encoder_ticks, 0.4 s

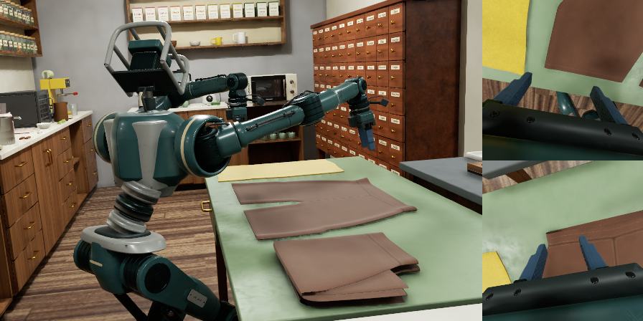R joints 111 39 -108 46 -84 90 -133, 619 -427 944, 16 -14 -98, -66 -75 0, 55. L joints 114 6 -86 89 113 -97 43, 377 -52 977, 0 1 -100, -68 -74 -1, 100. Torso joints 242. Base. Camera -943 -1254 1238, 73 66 -18, 66 -75 -6
3306,2488,823,2568,1091,3068,531,55,3340,2114,1071,3060,3338,945,2534,100,242,0,0,2048

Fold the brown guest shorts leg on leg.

3251,2470,832,2546,1106,3044,535,52,3272,2142,1027,3121,3271,1003,2545,70,242,0,0,2048
